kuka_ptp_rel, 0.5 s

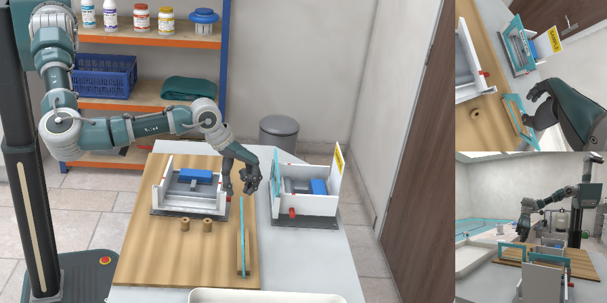R joints 4 65 5 91 57 -66 -19, 493 -537 162, -6 -33 -94, 97 20 -13, 33, tips 15 23 124, 24 71 126, 7 73 125, -10 40 66, -22 39 60. Torso joints 813. Base. Camera 190 -1514 874, 23 83 -51, 97 -24 5

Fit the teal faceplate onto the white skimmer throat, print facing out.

PTP_REL {A1 -2.94, A2 -7.16, A3 0.57, A4 2.97, A5 -36.27, A6 0.97, A7 25.12}
GRIP(25.9)
SET_thumb({thumb_x 0.0, thumb_y 2.3, thumb_z -0.5})
SET_index({index_x 0.0, index_y -2.6, index_z 0.1})
SET_middle({middle_x 0.0, middle_y -1.3, middle_z -0.4})
